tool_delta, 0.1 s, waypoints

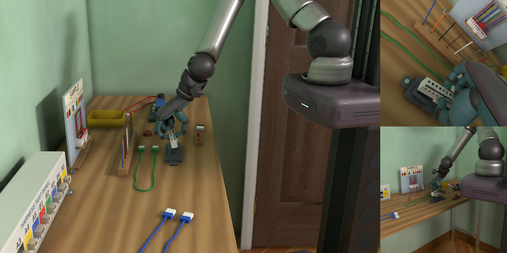R -48 492 1199, 13 99 6, -99 14 -8, 6, tips 18 32 106, 19 61 108, 7 45 62, -10 42 56, -22 42 51. Base. Camera 548, 0 35 94, 100 -1 0

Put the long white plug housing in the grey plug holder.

R492500519501500506494t501506497i501492496m500500500r500499500l501498502 B500500500
